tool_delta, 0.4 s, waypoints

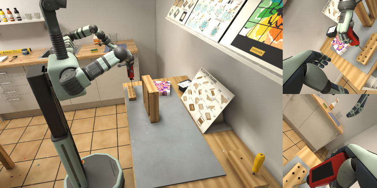R -144 605 1346, -2 99 16, -12 -16 98, 25, tips -17 18 97, 17 51 104, 6 61 105, -12 60 102. L -260 502 1465, -1 100 0, -100 -1 5, 74, tips 13 4 104, 18 -83 105, 3 -83 105, -11 -83 102. Base. Camera 816, -3 53 85, 100 7 0

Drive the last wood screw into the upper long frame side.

R501506458501501500485t527547480i500479490m498484494r502491498 L500500500500500500501t500501500i500500500m500500500r500500500 B500500500
